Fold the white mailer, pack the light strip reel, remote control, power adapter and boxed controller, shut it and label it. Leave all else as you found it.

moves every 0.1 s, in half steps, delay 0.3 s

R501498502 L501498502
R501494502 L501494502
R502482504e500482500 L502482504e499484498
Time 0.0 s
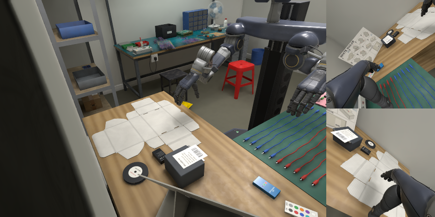C532 R525623462500600500413500451096t515488623i521606624m504606625r487607622l472604602e558622535 L622601400500600500587500549096t515512623i521394624m504394625r487393622l472396602e701603420

R502466504e500466500 L502466504e500468500
R502452504e499456498 L502452504e499456498
R501448502e498454496 L502448504e495452496
R501454502e501458497 L499454503e496458497
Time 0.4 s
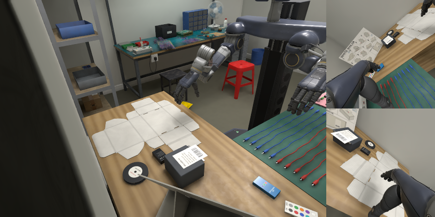C532 R525621462500600501413500451096t515488623i521606624m504606625r487607622l472604602e558620535 L622598400500600500587500549096t515512623i521394624m504394625r487393622l472396602e701601420

R499460503e502460499 L499460503e497460499
R499460503e500460500 L500458504e499460498
R502460504e500460500 L502460504e500462500
R502462504e501460502 L502460504e500462500
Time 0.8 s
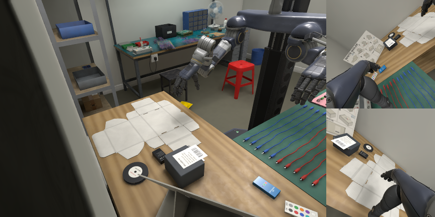C532 R525610462500600500413500451096t515488623i521606624m504606625r487607622l472604602e558610534 L622588400500600500587500549096t515512623i521394624m504394625r487393622l472396602e701591419

R502468504e502464504 L501466502e501466502
R499482503e502478504 L501482502e501480502
R499494503
hold
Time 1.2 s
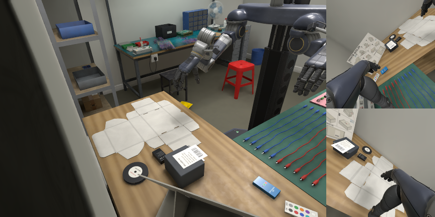C532 R525602462500600500413500451096t515488623i521606624m504606625r487607622l472604602e558601534 L622579400500600500587500549096t515512623i521394624m504394625r487393622l472396602e701582419

hold
hold
hold
B503499500
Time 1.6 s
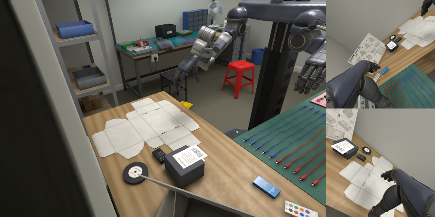C532 R524601462500600500413500451096t515488623i521606624m504606625r487607622l472604602e558599535 L622578400500600500587500549096t515512623i521394624m504394625r487393622l472396602e701580420

B510496501
B521491501
B531487501
B539484502
B546481503
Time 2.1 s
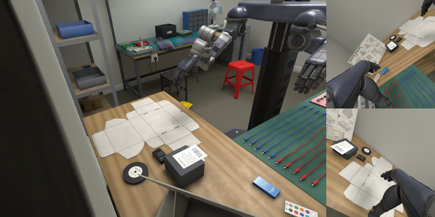C532 R523600462500600500413500451096t515488623i521606624m504606625r487607622l472604602e556599534 L621578400500600500587500549096t515512623i521394624m504394625r487393622l472396602e699580420

B550479503
B553478503
B553478502
B552479502
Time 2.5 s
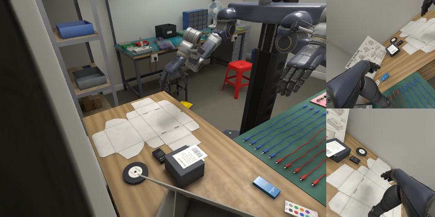C532 R505600459500600500413500450096t515488623i521606624m504606625r487607622l472604602e538599532 L603578397500600500587500550096t515512623i521394624m504394625r487393622l472396602e682579418

B548481503
B542483503
B535486502
B526489501
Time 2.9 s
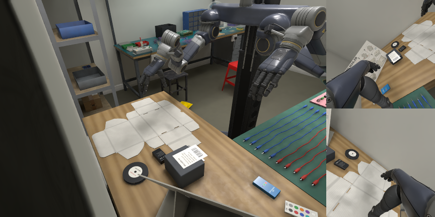C532 R480601455500600500414500450096t515488623i521606624m504606625r487607622l472604602e513599528 L579578394500600500586500550096t515512623i521394624m504394625r487393622l472396602e658580415

L505496504 B517493501
hold
hold
hold
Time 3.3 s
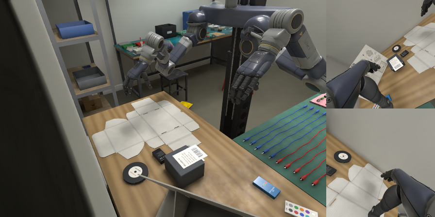C532 R464601451500600500414501449096t515488623i521606624m504606625r487607622l472604602e496599524 L563578391500600500586499551096t515512623i521394624m504394625r487393622l472396602e642580413

hold
hold
hold
hold
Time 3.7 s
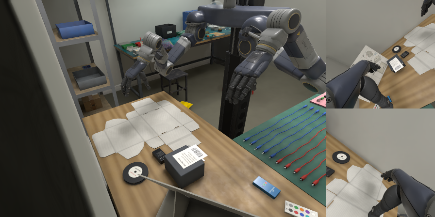C532 R463600451500600500414500449096t515488623i521606624m504606625r487607622l472604602e494599524 L562578391500600500586500551096t515512623i521394624m504394625r487393622l472396602e640580413

hold
hold
hold
R492514520495484503500t500504501i500496501m500496500r500496500l500497502 L471522513500516504500t500496501i500504501m500504500r500504500l500503502
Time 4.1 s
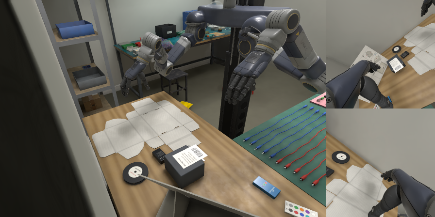C532 R462601451500600500414500449096t515488623i521606624m504606625r487607622l472604602e494599524 L561578391500600500586500551096t515512623i521394624m504394625r487393622l472396602e640579412

R481530537490470503500t500512501i500488501m500488500r500488500l500491505 L441546521501530511500t500489501i500512501m500512500r500512500l500509505
R475536544487466502500i500487501m500488500r500488500 L430554525502534513500t500489501i500513501m500512500r500512500
R479534542487464505500t500512500i500489500m500488500r500489500l501491504 L431554524502536513500t500487500i500511500m500512500r500512500l501509504
R481534541487464505500t500512500i500489500m500488500r500488500l501490503 L435554522502536513500t500488500i500511500m500512500r500512500l501510503
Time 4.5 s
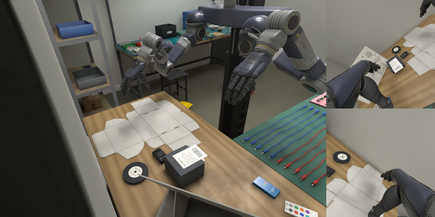C532 R462601452499600499417499445096t515489623i521604625m504605625r487606622l472604603e494601527 L559580391499600501588501547096t515511623i521396625m504395625r488394622l472396603e639582412

R480534540488464504500t500513500i500489500m500488500r500488500l500490502 L437554521502534513500t500488500i500511500m500512500r500512500l500510502e466546508
R480536540488464504500t500513500i500489500m500488500r500488500l500488501 L435554522500534513500t500487500i500511500m500512500r500512500l500512501e466540508
R479536542488466504500t500511500i500489500m500488500r500488500l500488500 L433554523500536513500t500489500i500511500m500512500r500512500l500512500
R477534543488466504500t500504500i500498500m500499500r500494500l500494500 L433554523502536513500t500498500i500502500m500501500r500506500l500506500
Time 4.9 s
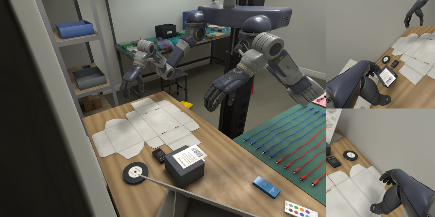C532 R457610460498599489435490425069t515505624i521588626m504589625r488590622l473591608e496612541 L543592396490599504597509521068t515495624i521412626m504411625r488411622l473409608e630594413

R478534540488464504500t501518497i500490498m500495499r500495500l500496500 L433554523502534513500t501484497i500510498m500505499r500504500l500504500
R478536540488464504500t500503500i500497500m500497500r500498500 L433554523502534513500t500497500i500503500m500503500r500502500
R478536540488464504500t501508498i500493499m500495499 L435554522502536513500t500499500i500502500m500501500
R478534540487464505500t499494501i500502500m500499500 L435554522500536513500t501487497i500508499m500505499
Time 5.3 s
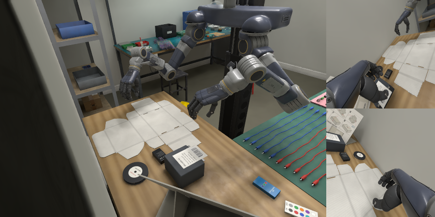C532 R452617469499598480458482411043t515518624i521575626m504576625r488575622l472577609e499619551 L528605401483598509598518494043t515483624i521425626m504424625r488425622l473423609e622603415

R478534540488464504500i500502500 L432554521501534515500t500502500i500499500m500501500
R478536540488464504500 L432554521502534513500
R477534539489464505500 L434554520502534513500i500495501e436496493
R479534538489464505500 L434554520500534513500
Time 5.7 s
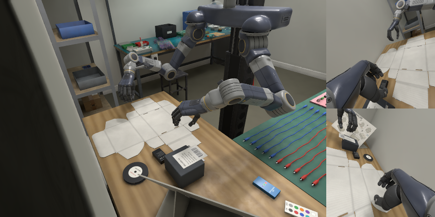C532 R447625477503596471484472405030t516526623i521570625m504572625r488573622l472575609e500621557 L513617406477596516591527468031t516475624i521430625m504427625r488427622l472425609e610608415

R478534540488466504500 L434554520500534513500
R478536540488466504500 L432552521502536513500
R481534537489466505500 L438550520502532513500
R489518522493478504500 L463530512500518509500
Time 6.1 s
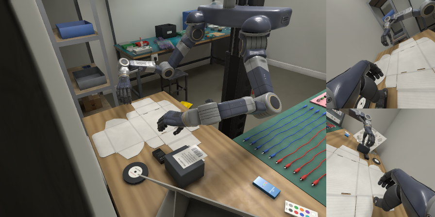C532 R442633485509593465511464407037t515521624i521572625m504573625r488573622l472575609e496618559 L497630410474593525577536447036t515479624i521427626m504427625r488427622l473425609e596608414

L491508505499506503500
L504498500
R505498502 L504498500
hold
